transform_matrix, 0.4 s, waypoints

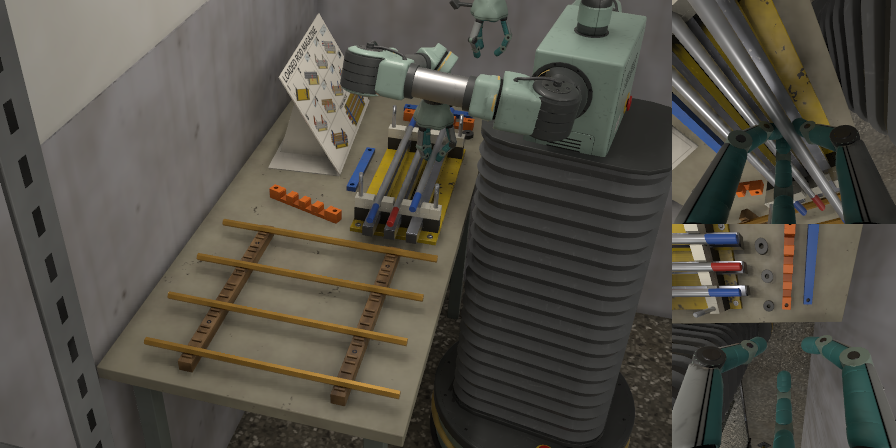R 331 -332 234, 0 0 -100, -36 -93 0, 46, tips 0 -31 147, 27 16 146, -27 16 147. L 344 14 95, 0 1 -100, -99 -17 0, 4, tips 0 19 146, 5 -4 145, -4 -3 145. Base. Camera -200 1649 1119, 36 -73 -58, -90 -44 0
right matrix: 0.934 -0.359 -0.001 0.331 -0.359 -0.934 -0.003 -0.332 0.000 0.003 -1.000 0.234; gripper: 0.046; thumb: 0.000 -0.031 0.147; index: 0.027 0.016 0.146; middle: -0.027 0.016 0.147
left matrix: 0.169 -0.986 0.002 0.344 -0.986 -0.169 0.007 0.014 -0.007 -0.003 -1.000 0.095; gripper: 0.004; thumb: 0.000 0.019 0.146; index: 0.005 -0.004 0.145; middle: -0.004 -0.003 0.145
base: 0.000 0.000 0.000

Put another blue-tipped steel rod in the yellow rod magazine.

right matrix: 0.933 -0.359 -0.001 0.330 -0.359 -0.933 -0.004 -0.332 0.000 0.004 -1.000 0.234
left matrix: 0.170 -0.985 0.004 0.344 -0.985 -0.170 0.005 0.014 -0.004 -0.004 -1.000 0.091; gripper: 0.031; thumb: 0.000 -0.009 0.129; index: -0.026 0.015 0.115; middle: 0.028 0.016 0.114
